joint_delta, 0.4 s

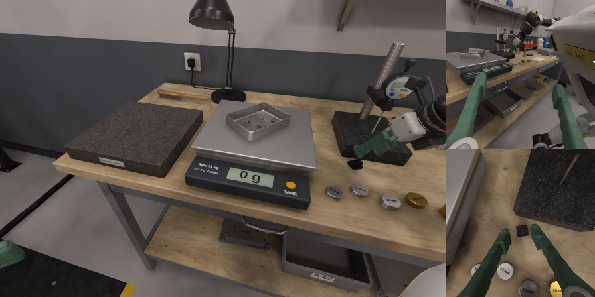R joints 91 116 -41 142 -71 -4 -34, 399 -583 76, 48 -18 -86, -36 -93 0, 38. L joints 53 54 -2 142 -48 33 -104, 367 121 178, -9 -99 -7, -99 9 -6, 124. Torso joints 304. Camera 232 -43 407, 68 -39 -62, -49 -87 0

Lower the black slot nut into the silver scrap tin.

R472487439486555436478500 L499500500500500501499500
